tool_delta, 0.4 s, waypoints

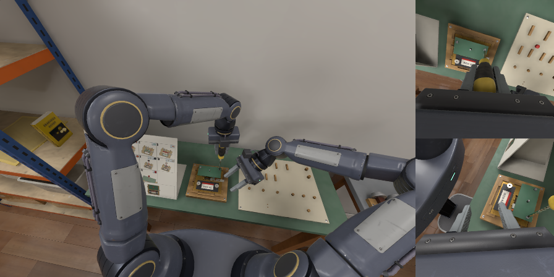R 91 573 285, -68 70 -22, -30 0 95, 52. L 57 513 394, 0 100 0, 100 0 4, 29. Base. Camera 1589, 0 74 67, 100 0 0

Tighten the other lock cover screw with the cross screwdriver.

R500500500 L500500499500499399471 B500500500
